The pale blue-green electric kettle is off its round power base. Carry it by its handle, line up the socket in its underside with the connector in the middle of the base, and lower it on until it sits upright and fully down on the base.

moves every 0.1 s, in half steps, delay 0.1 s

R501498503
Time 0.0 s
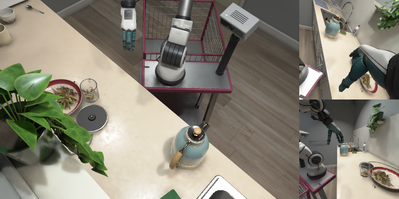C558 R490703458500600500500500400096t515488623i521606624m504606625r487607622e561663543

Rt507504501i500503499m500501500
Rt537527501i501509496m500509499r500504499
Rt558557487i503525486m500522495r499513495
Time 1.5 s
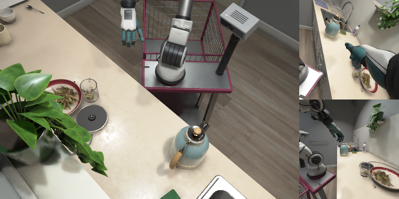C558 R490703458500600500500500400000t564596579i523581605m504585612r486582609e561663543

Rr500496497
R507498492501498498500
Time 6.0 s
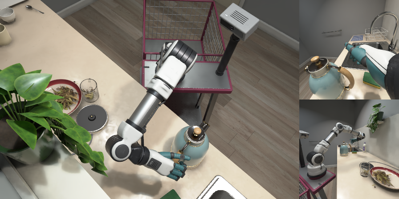C558 R535722326556571542568490427000t565596579i523581605m504584611r486578606e536666399

R530538528
R530538528
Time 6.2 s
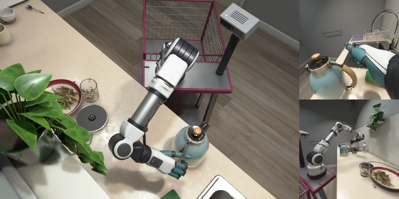C558 R537726328557571542567489427000t565596579i523581605m504584611r486578606e537664401

R522536533
R511528540
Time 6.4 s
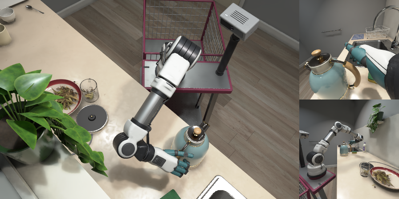C558 R540731331557571542567490427000t565596579i523581605m504584611r486578606e539663402

R490516541501502503500e505490510
R473504539506504506500
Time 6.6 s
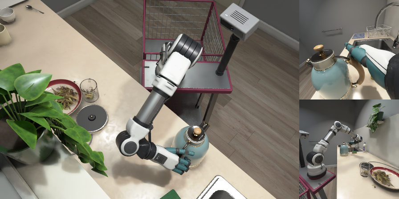C558 R541734335557571542567490427000t565596579i523581605m504584611r486578606e540662403

R465494538513504511500
R460490539520506516500
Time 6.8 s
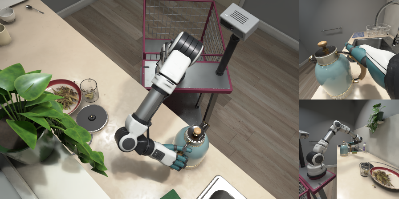C558 R539735339556571543567492426000t565596579i523581605m504584611r486579606e540661404

R460488539523508519500
R464488540523508519500r501498500
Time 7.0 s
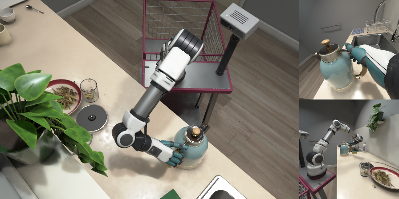C558 R533734344552571547565503424000t565596579i523581605m504584611r486580606e540658407

R471486540524508515500r501497500
R474486542527508514500
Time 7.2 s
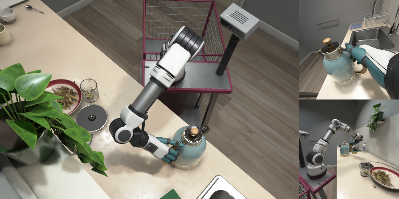C558 R530733348549570552562513423000t565596579i523581605m504584611r487580606e540657409

R476486542527508514500r500497499
R479486546528508512500r500497499
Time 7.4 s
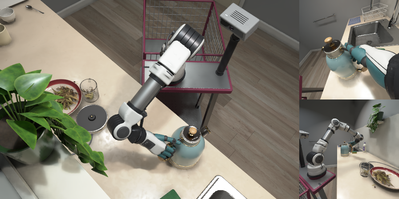C558 R528733351548567556560521423000t565596579i523581605m504584611r487580606e541657409

R481486546528508510500e509496503
R483490541527508508500
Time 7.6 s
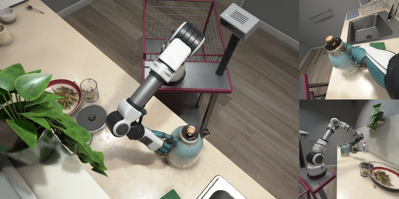C558 R525731356547564561557531424000t565596579i523581605m504584611r487579605e541656411

R491496520519506505500
R497502497512504502500r499498500
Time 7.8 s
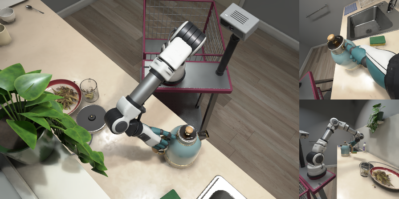C558 R523730360547559566554540426000t565596579i523581604m504584611r487578605e542655411

R501504485506502502500
R502502488
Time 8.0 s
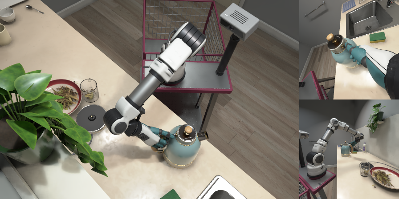C558 R523731360547556568552544427000t565596579i523581604m504584611r487577605e542656409

R504500495r500501500
hold
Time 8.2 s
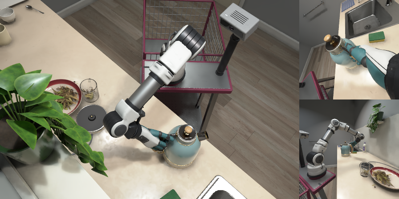C558 R523731358547556568552545427000t565596579i523581604m504584611r486576605e542658408

Rr500502501
hold
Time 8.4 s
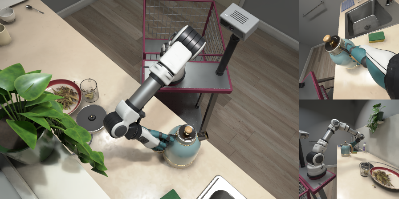C558 R523731358547556568552545427000t565596579i523581604m504584611r487577605e542658408

Ri500487493m500486492r501487492
Rr501487492
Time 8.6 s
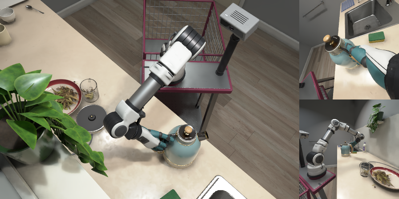C558 R523731358547556568552545427000t565596579i523581604m504584611r487578606e542658408

Ri500487493m500487492r500495497
Ri499489491m501489490r500506504
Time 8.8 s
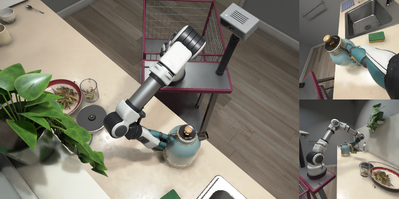C558 R523731358547556568552545427000t565596579i523571599m504573605r487569601e542658408

Ri499491491m501490490
Rm500491489
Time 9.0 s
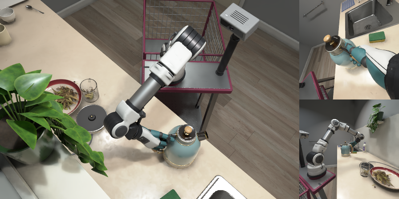C558 R523731358547556568552545427000t565596579i523565595m505567601r487570602e542658408

Ri500503503m500492489
Rm500493489
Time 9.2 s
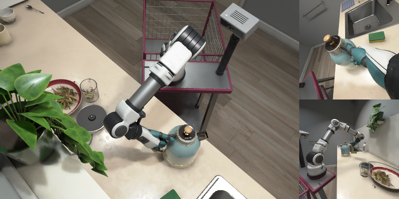C558 R523732358547556568552545427000t565596579i522560590m505561594r487575605e542658408

Ri500499499m500498497r500495496
Rt499500500i500498498m500499499r500494496
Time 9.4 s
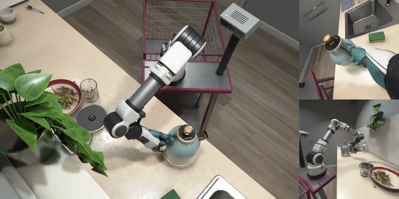C558 R523731358547556568552545427000t565596579i522563594m505557588r487575605e542658408

Rt497501500m500499498r500494496
Rt497501500i500497497r500495497
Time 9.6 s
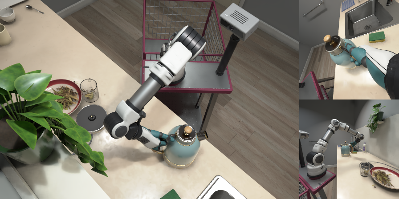C558 R523732358547556568552545427000t565596579i522561592m505556587r487571602e542658408

Rt495502500m500498497r500494496
Rt495502499i500497496m500498496r500494496
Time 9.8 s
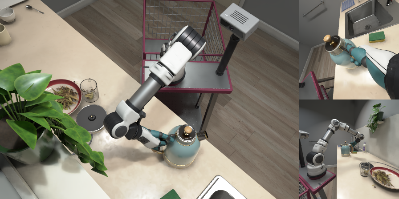C558 R523732358547556568552545427000t563597579i522560592m505556586r487569600e542658408

Rt495502499i500497496r501494496
Rt496502499m500498496
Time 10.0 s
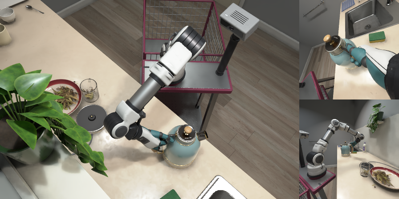C558 R523732358547555568552545427000t560598579i522558589m505554585r487566598e542658408

Rt497501499i500498497
Rt497501499i501498497m500498496r500497498
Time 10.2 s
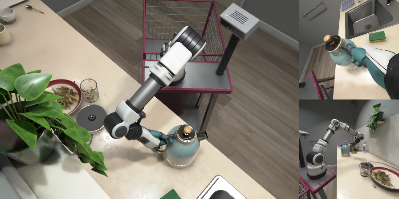C558 R523732358547555569552545428000t557599578i522557587m505554584r488564597e542658408

Rr500497498
R502494501499502497500i500498497r500497498
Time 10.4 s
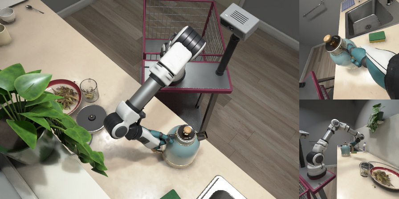C558 R523732358547555569552545428000t555600578i522556586m505553583r488563596e542658408

R504494501498502495500i499498497m500499496r500497498
R504494499498502493500m500499496r500497498
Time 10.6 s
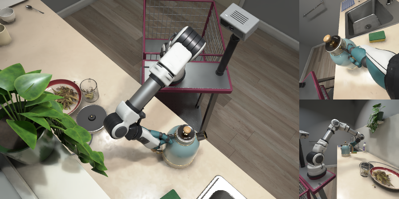C558 R523732358549554569552545428000t554600578i523555586m505551581r488561595e541658407

R506494502497502490500i499498497r500497497
R506496502498502489500i500498497m500499496
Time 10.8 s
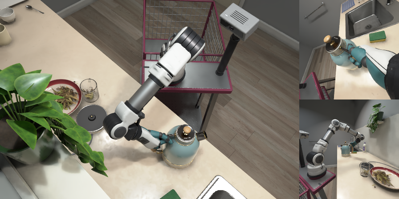C558 R523732358550553568553544427000t554600578i522554585m505551580r488559594e541658407

R506498502498500489500i500498497r500497497
R504498501497500490500i500498497m500499497r500498497
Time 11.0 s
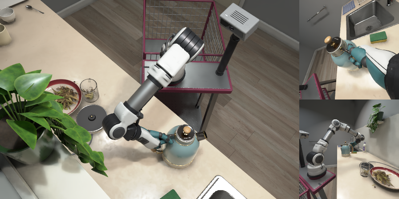C558 R524732358553551568554541427000t554600578i522553584m505550578r488557592e540659406

R506498502499502491500i500498497m500499497r500498497e484502498
R506498502499502491500i500498497m500499496r500498497e480500501
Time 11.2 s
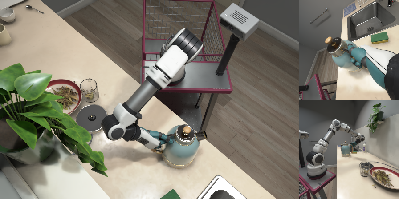C558 R524732358554550568556539427000t554600578i522552583m505549577r488556590e539659406

R506498502500502489500i500498497r500498497e478502501
R506498502500502489500i500498497m500499497r500498497
